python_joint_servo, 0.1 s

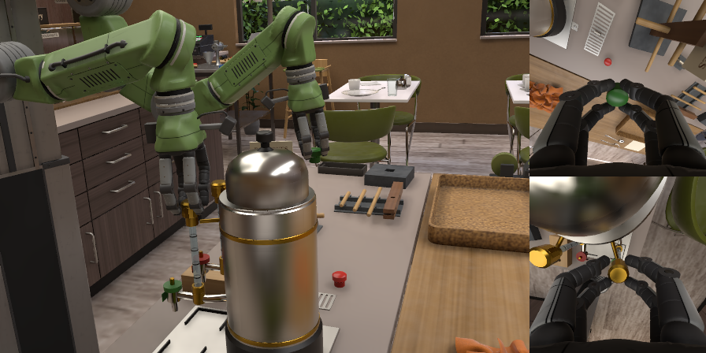R joints -27 9 78 16 137 126 -143, 535 45 1040, 3 4 -100, 59 -80 -1, 20, tips 18 -18 147, 18 18 147, -18 18 147, -18 -18 147. L joints 25 5 43 77 101 165 38, 500 409 1041, 9 11 -99, -77 64 0, 6, tips 19 10 145, 18 -12 145, -18 -11 146, -18 9 146. Torso joints 806. Base. Camera 1197 -458 1331, -67 68 -29, 73 69 -5
right.servo_j([-0.480, 0.157, 1.368, 0.286, 2.385, 2.204, -2.500])
right.gripper.move(0.020)
right.move_thumb(0.018, -0.018, 0.147)
right.move_index(0.018, 0.018, 0.147)
right.move_middle(-0.018, 0.018, 0.147)
right.move_ring(-0.018, -0.018, 0.147)
left.servo_j([0.434, 0.095, 0.753, 1.351, 1.760, 2.878, 0.665])
left.gripper.move(0.006)
left.move_thumb(0.019, 0.010, 0.145)
left.move_index(0.018, -0.012, 0.145)
left.move_middle(-0.018, -0.011, 0.146)
left.move_ring(-0.018, 0.009, 0.146)
torso.move(0.806)
base.move(0.000, 0.000, 0.000)

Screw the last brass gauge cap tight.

right.servo_j([-0.478, 0.154, 1.370, 0.286, 2.392, 2.197, -2.522])
right.gripper.move(0.019)
right.move_index(0.018, 0.017, 0.147)
right.move_middle(-0.018, 0.017, 0.147)
left.gripper.move(0.000)
left.move_thumb(0.017, 0.002, 0.141)
left.move_index(0.020, 0.001, 0.139)
left.move_middle(-0.016, 0.001, 0.140)
left.move_ring(-0.016, -0.004, 0.141)
